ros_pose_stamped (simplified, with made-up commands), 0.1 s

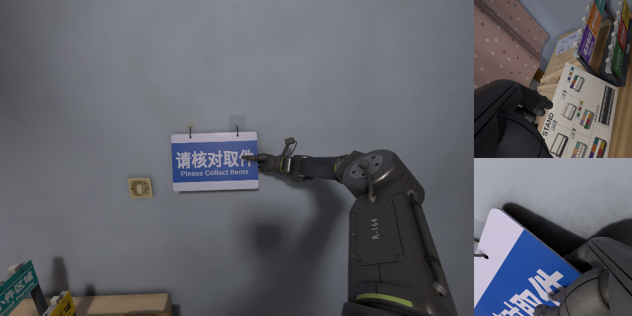R 538 -656 640, 75 65 10, 65 -71 -26, 14, tips 13 26 104, 17 53 106, 4 53 105, -10 53 102, -23 54 92. L 262 384 580, 0 0 -100, -100 0 0, 81, tips 13 10 103, 18 -89 104, 3 -90 105, -11 -90 102, -24 -88 86. Base. Head -50 18. Camera 92 -93 873, 62 -72 -31, -76 -64 -2
right_pose: {position: {x: 0.5376, y: -0.6556, z: 0.6400}, orientation: {x: -0.655, y: -0.147, z: -0.655, w: 0.349}}
right_gripper: {position: 0.0140}
right_thumb: {thumb_x: 0.0126, thumb_y: 0.0262, thumb_z: 0.1041}
right_index: {index_x: 0.0174, index_y: 0.0530, index_z: 0.1056}
right_middle: {middle_x: 0.0035, middle_y: 0.0526, middle_z: 0.1049}
right_ring: {ring_x: -0.0104, ring_y: 0.0531, ring_z: 0.1020}
right_little: {little_x: -0.0228, little_y: 0.0545, little_z: 0.0917}
left_pose: {position: {x: 0.2624, y: 0.3836, z: 0.5803}, orientation: {x: -0.708, y: 0.706, z: 0.003, w: 0.000}}
left_gripper: {position: 0.0806}
left_thumb: {thumb_x: 0.0126, thumb_y: 0.0104, thumb_z: 0.1033}
left_index: {index_x: 0.0177, index_y: -0.0890, index_z: 0.1043}
left_middle: {middle_x: 0.0033, middle_y: -0.0895, middle_z: 0.1053}
left_ring: {ring_x: -0.0105, ring_y: -0.0901, ring_z: 0.1021}
left_little: {little_x: -0.0237, little_y: -0.0879, little_z: 0.0858}
base: {forward: 0.0000, left: 0.0000, turn_left: 0.000}
head: {pan: -0.871, tilt: 0.314}

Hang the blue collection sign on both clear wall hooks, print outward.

right_pose: {position: {x: 0.5287, y: -0.6663, z: 0.6406}, orientation: {x: -0.668, y: -0.127, z: -0.666, w: 0.306}}
right_gripper: {position: 0.0141}
right_thumb: {thumb_x: 0.0125, thumb_y: 0.0261, thumb_z: 0.1041}
right_index: {index_x: 0.0173, index_y: 0.0532, index_z: 0.1056}
right_middle: {middle_x: 0.0036, middle_y: 0.0524, middle_z: 0.1048}
right_ring: {ring_x: -0.0107, ring_y: 0.0527, ring_z: 0.1022}
right_little: {little_x: -0.0228, little_y: 0.0545, little_z: 0.0916}
left_pose: {position: {x: 0.2620, y: 0.3836, z: 0.5805}, orientation: {x: -0.708, y: 0.706, z: 0.003, w: 0.000}}
base: {forward: -0.0001, left: 0.0001, turn_left: 0.000}
head: {pan: -0.869, tilt: 0.316}
